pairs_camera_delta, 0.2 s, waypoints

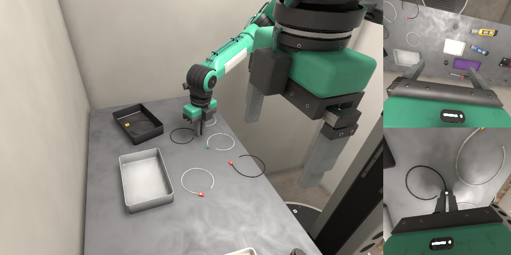R 27 17 827, -2 80 60, 76 -39 53, 8. L 105 16 286, -1 79 61, 30 58 -75, 110. Camera 1350, 1 -79 -61

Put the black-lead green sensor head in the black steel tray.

R: position x=+0 y=-16 z=-12 grip=-3 | L: position x=+0 y=+0 z=+0
